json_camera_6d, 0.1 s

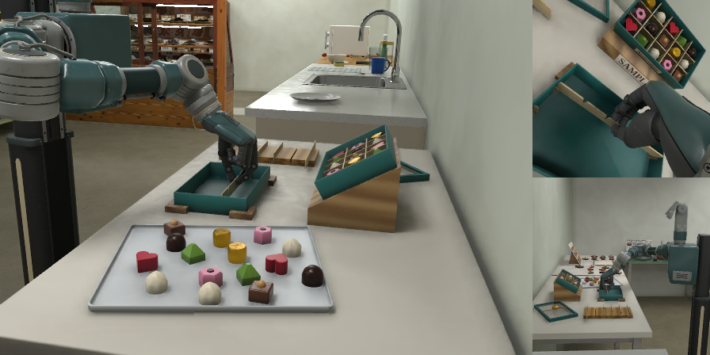R -59 -2 1081, -3 96 27, 99 6 -12, 0, tips 15 38 124, 23 54 125, 6 53 125, -10 40 63, -21 40 56. Base. Camera 352, 3 -96 -29
{"arm": {"position": [-0.059, -0.002, 1.081], "rotation": [0.130, -0.267, 0.955, 0.991, 0.063, -0.117], "gripper": 0.000, "thumb": [0.015, 0.038, 0.124], "index": [0.023, 0.054, 0.125], "middle": [0.006, 0.053, 0.125], "ring": [-0.010, 0.040, 0.063], "little": [-0.021, 0.040, 0.056]}, "base": [0.000, 0.000, 0.000]}

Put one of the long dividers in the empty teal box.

{"arm": {"position": [-0.059, 0.006, 1.083], "rotation": [0.129, -0.267, 0.955, 0.991, 0.062, -0.117], "gripper": 0.000, "thumb": [0.015, 0.039, 0.124], "index": [0.023, 0.053, 0.125], "middle": [0.006, 0.052, 0.125], "ring": [-0.010, 0.040, 0.063], "little": [-0.021, 0.040, 0.057]}, "base": [0.000, 0.000, 0.000]}
